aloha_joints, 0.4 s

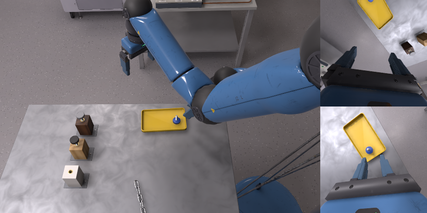R joints -45 4 88 -8 -66 -161, 437 104 76, 40 22 -89, 47 -89 -1, 37. L joints -4 27 91 0 -109 2, 607 183 244, 15 -1 -99, 2 100 0, 94. Torso joints 845. Base. Camera 30 555 896, 48 -37 -80, -65 -76 -4
[-0.064, 0.466, 1.584, -0.003, -1.902, 0.043, 1.00, -0.793, 0.066, 1.543, -0.148, -1.153, -2.803, 0.40, 0.845, 0.000, 0.000, 0.000]

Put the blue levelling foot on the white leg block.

[-0.065, 0.467, 1.584, -0.002, -1.903, 0.044, 1.00, -0.813, 0.096, 1.497, -0.142, -1.127, -2.825, 0.40, 0.845, 0.000, 0.000, 0.000]
